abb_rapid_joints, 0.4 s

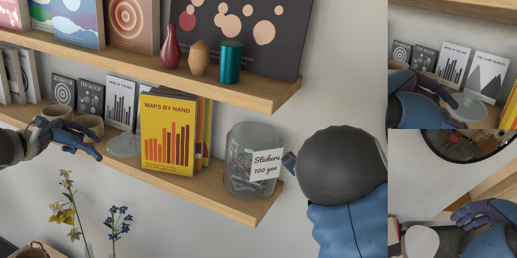R joints 158 15 -65 81 -91 115 -113, 631 55 126, 0 0 -100, 100 0 0, 116, tips 15 -27 139, 23 111 142, 6 111 142, -11 112 137. L joints 106 125 -5 130 88 -98 113, 282 583 67, 85 8 -52, 1 -99 -14, 32, tips 15 -8 144, 15 -74 142, 7 -36 80, -9 -32 71. Torso joints 26. Camera 311 -242 551, 21 86 -47, 97 -22 4
T_ROB_R: MoveAbsJ [158.1,14.7,-65.3,81.0,-91.2,115.5,-113.3], vmax, fine, tool0;
T_ROB_R: g_MoveTo 116.2;
T_ROB_R: Set_thumb [15.0,-27.0,138.7];
T_ROB_R: Set_index [23.0,110.7,142.2];
T_ROB_R: Set_middle [6.1,111.0,142.1];
T_ROB_R: Set_ring [-10.6,111.5,137.5];
T_ROB_L: MoveAbsJ [106.1,125.1,-5.0,130.1,87.7,-98.2,112.7], vmax, fine, tool0;
T_ROB_L: g_MoveTo 32.0;
T_ROB_L: Set_thumb [15.4,-7.8,143.8];
T_ROB_L: Set_index [15.0,-73.9,142.1];
T_ROB_L: Set_middle [6.6,-35.8,79.8];
T_ROB_L: Set_ring [-8.6,-31.7,70.7];
Set_torso [26.5];

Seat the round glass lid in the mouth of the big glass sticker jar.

T_ROB_R: MoveAbsJ [158.0,14.7,-65.4,81.0,-91.2,115.4,-113.3], vmax, fine, tool0;
T_ROB_L: MoveAbsJ [105.6,130.7,-8.7,131.8,83.5,-97.8,126.6], vmax, fine, tool0;
T_ROB_L: g_MoveTo 29.5;
T_ROB_L: Set_thumb [14.5,-8.8,143.6];
T_ROB_L: Set_index [15.0,-74.1,142.2];
T_ROB_L: Set_middle [6.8,-34.3,79.5];
T_ROB_L: Set_ring [-8.6,-31.9,71.0];
